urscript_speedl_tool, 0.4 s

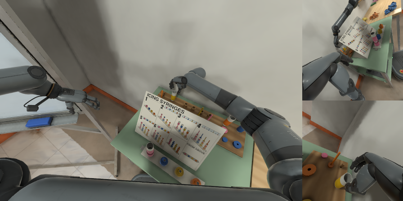R 175 594 566, 0 100 0, -60 -1 80, 45, tips 17 16 124, 26 77 125, 6 78 125, -13 40 66. L -330 470 312, 0 100 0, -96 0 -29, 96, tips 17 12 122, 29 -106 123, 6 -107 125, -13 -40 66. Base. Camera 724, 0 79 62, 100 0 0

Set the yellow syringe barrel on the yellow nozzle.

speedl(in_tool([0.001, 0.003, 0.051, 0.02, 0.01, 0.00]), a=5) # right
rq_move(135) # right
set_thumb([0.000, 0.000, 0.000]) # right
set_index([0.000, 0.000, 0.000]) # right
set_middle([0.000, 0.000, 0.000]) # right
set_ring([0.000, 0.000, 0.000]) # right
speedl(in_tool([0.000, 0.000, 0.000, 0.00, 0.00, 0.00]), a=5) # left
rq_move(0) # left
set_thumb([0.000, 0.000, 0.000]) # left
set_index([0.000, 0.000, 0.000]) # left
set_middle([0.000, 0.000, 0.000]) # left
set_ring([0.000, 0.000, 0.000]) # left
set_base([0.000, 0.000, 0.000])
